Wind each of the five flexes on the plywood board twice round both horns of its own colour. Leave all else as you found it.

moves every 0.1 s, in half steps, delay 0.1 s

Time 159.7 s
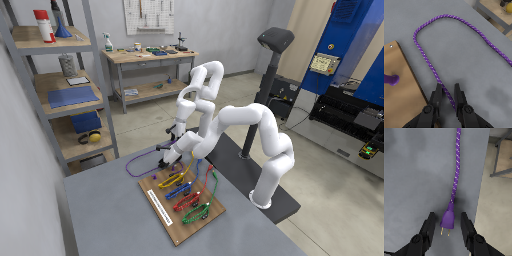C534 R487707515481596481430500572046e548595598 L470707455439579497495500600023e585603450

hold
hold
R500500500500500500460 L500500500500500500477
R500500500500500500460
R500500500500500500460
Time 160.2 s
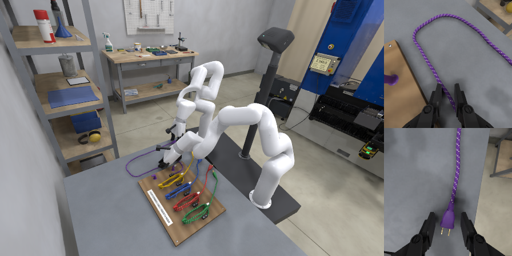C534 R487707515480596481430500572042e548595598 L470707455439579497495500600019e585603450

R500500500500500500465
hold
hold
R500482500
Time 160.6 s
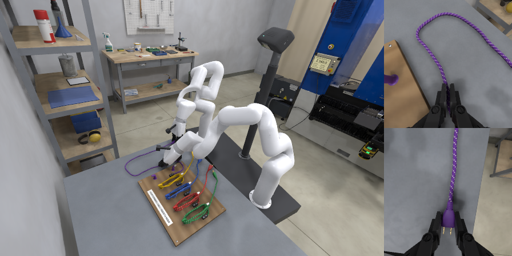C534 R487707515480596481430500572023e548595598 L470707455439579497495500600006e585603450

R498452500
R492422499498502504500e536556575 L500500500
R486404499496502506500e536562571
R476394500493502507500e528556556
